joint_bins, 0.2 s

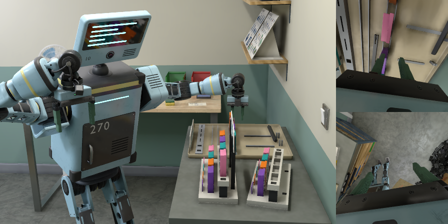R joints 134 56 -83 106 116 -115 57, 380 -299 410, 0 -1 -100, 0 -100 1, 110. L joints -41 63 75 79 -109 103 -87, 148 770 145, 0 0 -100, 75 66 0, 38. Torso joints 490. Base. Camera 1597 -899 833, -74 61 -28, 64 77 -3

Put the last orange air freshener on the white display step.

128 128 128 128 128 128 128 255 123 126 141 100 122 126 99 89 128 128 128 128
